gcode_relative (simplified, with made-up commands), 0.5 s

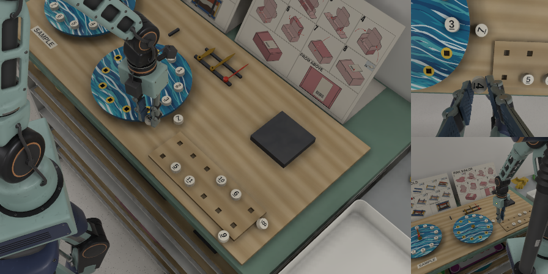R 332 141 121, -1 -1 -100, 63 -78 0, 24. Base. Camera 187 -651 1192, 20 53 -83, 94 -35 0

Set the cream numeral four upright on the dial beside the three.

G91 G1 X10.0 Y47.1 Z-4.4 A0.5 B-0.1 C48.3 S0.2
